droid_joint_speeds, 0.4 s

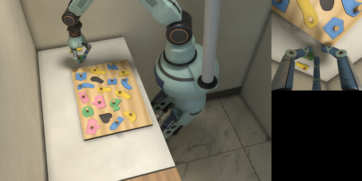R joints 22 29 106 6 38 -31, 431 -180 68, 0 1 -100, 100 9 0, 30, tips 0 -23 147, 20 11 147, -20 11 146. Torso joints 268. Base. Camera 462 1026 1103, -18 -65 -74, -96 27 0

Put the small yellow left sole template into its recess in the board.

[0.41, 0.39, -0.68, 0.04, 0.32, -1.19, 0.79, 0.000, 0.000, 0.000, 0.000, 0.000, 0.000, 0.000, 0.000, 0.000, 0.000, 0.000, 0.000, 0.000]
